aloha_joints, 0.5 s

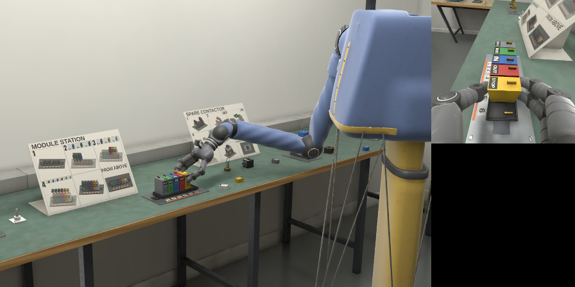R joints 11 18 -13 104 -54 -41 126, 791 -66 71, 57 53 -63, 69 -73 1, 51, tips 0 -36 175, 15 38 178, -15 38 178. Torso joints 889. Base. Camera 532 2335 853, 5 -97 -25, -100 -5 1
[0.188, 0.311, -0.222, 1.815, -0.941, -0.717, 2.207, 0.33, 0.000, -0.036, 0.175, 0.015, 0.038, 0.178, -0.015, 0.038, 0.178, 0.889, 0.000, 0.000, 0.000]

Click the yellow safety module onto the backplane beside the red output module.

[0.193, 0.311, -0.224, 1.818, -0.957, -0.726, 2.223, 0.35, 0.000, -0.038, 0.175, 0.015, 0.040, 0.178, -0.015, 0.040, 0.178, 0.889, 0.000, 0.000, 0.000]
